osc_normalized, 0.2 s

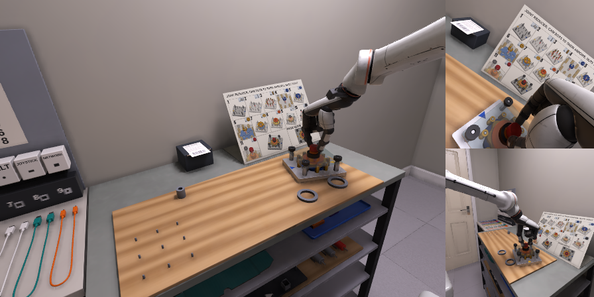R 559 -290 909, 0 2 -100, 97 -26 -1, 10, tips 22 45 176, 22 90 178, 10 64 88, -15 61 79, -32 60 71. Base. Camera 187 414 1257, 71 -56 -42, -65 -76 -8

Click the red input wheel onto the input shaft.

[-0.001, 0.000, -0.003, 0.000, 0.000, 0.000, 1.00, 0.005, 0.065, -0.025, 0.007, -0.061, -0.024, 0.000, 0.000, 0.007, 0.000, 0.000, 0.000, 0.003, -0.006, 0.005, 0.000, 0.000, 0.000]
